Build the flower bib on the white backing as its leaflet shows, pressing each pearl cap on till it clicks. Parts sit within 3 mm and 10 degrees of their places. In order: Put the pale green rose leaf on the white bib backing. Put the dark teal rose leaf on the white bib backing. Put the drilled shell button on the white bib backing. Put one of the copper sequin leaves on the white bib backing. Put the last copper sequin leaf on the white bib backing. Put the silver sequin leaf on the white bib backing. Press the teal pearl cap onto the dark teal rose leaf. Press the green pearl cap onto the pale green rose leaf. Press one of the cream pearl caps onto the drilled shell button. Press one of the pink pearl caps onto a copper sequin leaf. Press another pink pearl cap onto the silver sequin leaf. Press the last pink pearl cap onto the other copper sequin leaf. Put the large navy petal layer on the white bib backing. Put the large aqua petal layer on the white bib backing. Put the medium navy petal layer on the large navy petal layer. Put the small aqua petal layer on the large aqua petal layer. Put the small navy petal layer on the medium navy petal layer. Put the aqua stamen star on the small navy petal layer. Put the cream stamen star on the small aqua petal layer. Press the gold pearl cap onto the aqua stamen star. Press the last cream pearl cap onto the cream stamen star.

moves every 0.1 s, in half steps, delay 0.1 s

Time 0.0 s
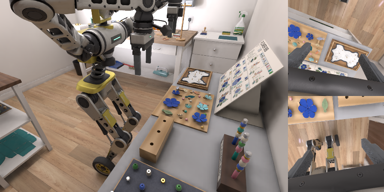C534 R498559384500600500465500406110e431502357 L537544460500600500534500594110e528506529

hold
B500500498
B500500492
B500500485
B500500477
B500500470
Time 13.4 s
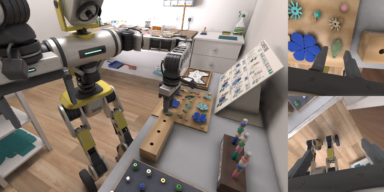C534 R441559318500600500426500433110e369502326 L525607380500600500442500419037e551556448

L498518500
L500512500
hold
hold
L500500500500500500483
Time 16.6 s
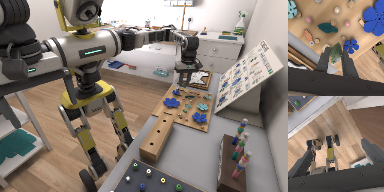C534 R441559318500600500426500433110e369502326 L554601425499600500400499497026e538549495

L554500583500552500500
L551500580500548498500
L548500575500542498500
L542502565500532500500e478500522
L535506553500524500500e486504515
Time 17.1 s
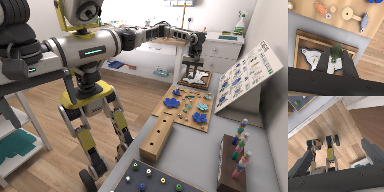C534 R441559318500600500426500433110e369502326 L568601447500600500409500542026e528546507

L523512534500514498500
L512514519500506498500
L504510509502504500500
hold
L500500500500500500500
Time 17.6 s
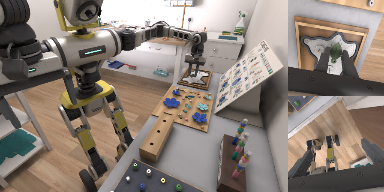C534 R441559318500600500426500433110e369502326 L574603456500600500415500553026e525546510

hold
L500500498
L500504498
L499510498
L498512500
L499512498
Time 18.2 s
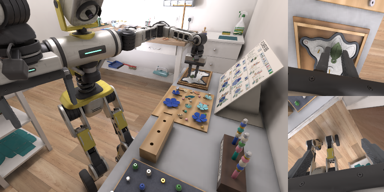C534 R441559318500600500426500433110e369502326 L574605456500600500415500553026e526546510

L500510498
L500510498
L500510500
L498512500
L498510500
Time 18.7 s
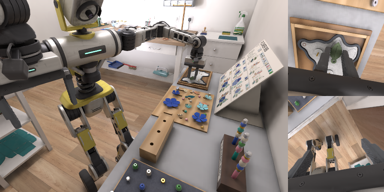C534 R441559318500600500426500433110e369502326 L574608456500600500415500553026e526546509

L500506500
L500506500
L500508500
L500508498
L500508498
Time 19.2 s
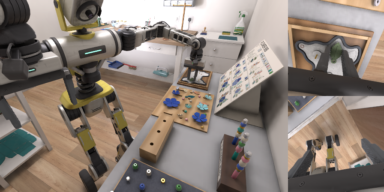C534 R441559318500600500426500433110e369502326 L574610456500600500415500553026e526546509

L500508500
hold
hold
hold
L500500500500500500510
L500500500500500500505
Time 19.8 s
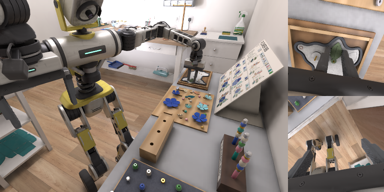C534 R441559318500600500426500433110e369502326 L574611455500600500415500553026e526546509

hold
hold
L500490500500498500500
L500472500500494500500
L497460493500480500505
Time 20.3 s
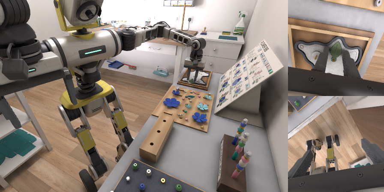C534 R441559318500600500426500433110e369502326 L574610455500600500414500552031e526546509

L495458478500460500500
L492464465500444500500
L489478458500436500500
L488490454500434500500
L488498456502434500500
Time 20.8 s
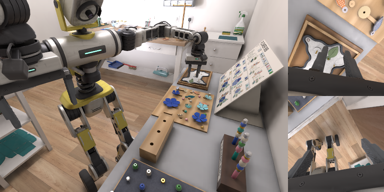C534 R441559318500600500426500433110e369502326 L572601447500600500400500508036e529547507

L489500458500436500500
L489500458500436500500
L489500460500434500500
L491500461500434500500
L491500461500434500500
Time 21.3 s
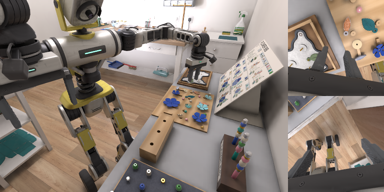C534 R441559318500600500426500433110e369502326 L568601436500600500414500449036e535548500

L489500458500434500500
L489500458500434500500
L489500458500434500500
Re498500500 L490500456500436500500e519498470
L488502454500438500500
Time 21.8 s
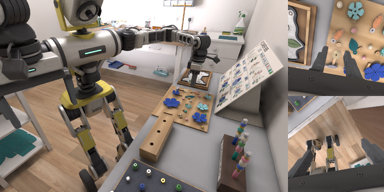C534 R441559318500600500426500433110e369502326 L566601424500600501461500408036e540550493

L488506456498442500500
L489514460500452500500
L493516470500464500500
L495522485500478500500
L499520496500490500500
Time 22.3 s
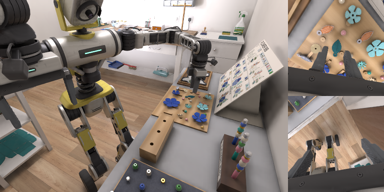C534 R441559318500600500426500433110e369502326 L563604414500600500504500400036e545551484

L499510498500496500500
hold
L500500500
hold
L500506500
L500518500
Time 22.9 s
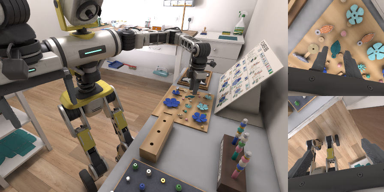C534 R441559318500600500426500433110e369502326 L563606414500600500507500400036e545551484

L500528500
L500528500498500500500
L500524500
L500516502
L500510500
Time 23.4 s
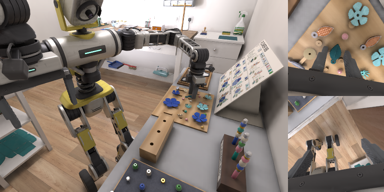C534 R441559318500600500426500433110e369502326 L563612414500600499507499400036e545553484

hold
hold
L500500500500500500484
hold
hold
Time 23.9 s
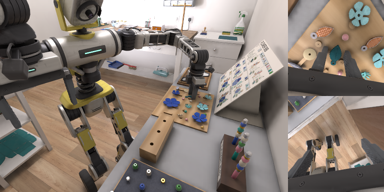C534 R441559318500600500426500433110e369502326 L563613414500600500507500400036e545553484

hold
hold
hold
hold
L500496500
